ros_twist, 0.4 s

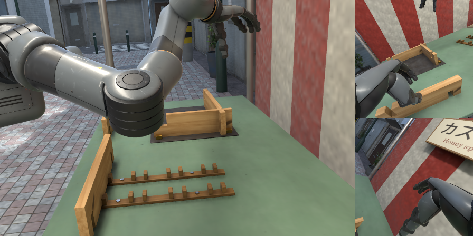R 618 -328 1121, 51 0 -86, 86 0 51, 96, tips 17 -13 122, 29 106 123, 6 107 125, -18 107 121. L 443 149 919, -6 -33 -94, -82 55 -14, 34, tips 17 -21 123, 26 -71 125, 6 -71 125, -15 -72 121. Base. Camera -114 -919 1196, 61 73 -30, 75 -66 -7

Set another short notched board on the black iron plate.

right_twist: {linear: {x: 0.000, y: 0.000, z: 0.000}, angular: {x: 0.00, y: 0.00, z: 0.00}}
right_gripper: {position: 0.096}
right_thumb: {thumb_x: 0.000, thumb_y: 0.000, thumb_z: 0.000}
right_index: {index_x: 0.000, index_y: 0.000, index_z: 0.000}
right_middle: {middle_x: 0.000, middle_y: 0.000, middle_z: 0.000}
right_ring: {ring_x: 0.000, ring_y: 0.000, ring_z: 0.000}
left_twist: {linear: {x: -0.001, y: 0.003, z: -0.120}, angular: {x: 0.00, y: 0.00, z: 0.00}}
left_gripper: {position: 0.021}
left_thumb: {thumb_x: 0.000, thumb_y: -0.009, thumb_z: 0.000}
left_index: {index_x: -0.002, index_y: 0.017, index_z: 0.000}
left_middle: {middle_x: 0.000, middle_y: 0.015, middle_z: 0.000}
left_ring: {ring_x: 0.001, ring_y: 0.015, ring_z: 0.000}
cmd_vel: {linear: {x: 0.000, y: 0.000}, angular: {z: 0.002}}
